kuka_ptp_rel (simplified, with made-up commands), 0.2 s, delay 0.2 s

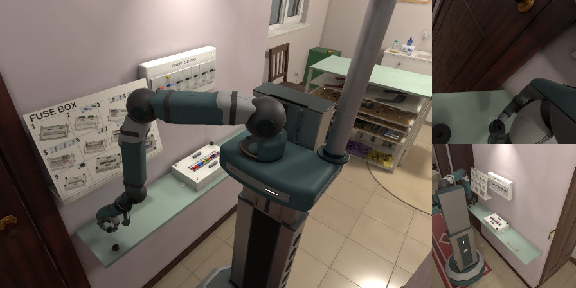R joints 55 82 92 -37 0, 388 -438 42, 5 -8 -100, 58 -81 10, 10, tips 15 28 124, 15 62 125, 6 44 63. Torso joints 888. Base. Camera 661 335 936, -63 -54 -56, -66 75 3

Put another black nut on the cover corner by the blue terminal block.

PTP_REL {A1 4.09, A2 -1.66, A3 4.80, A4 -2.87, A5 -0.46}
GRIP(0.0)
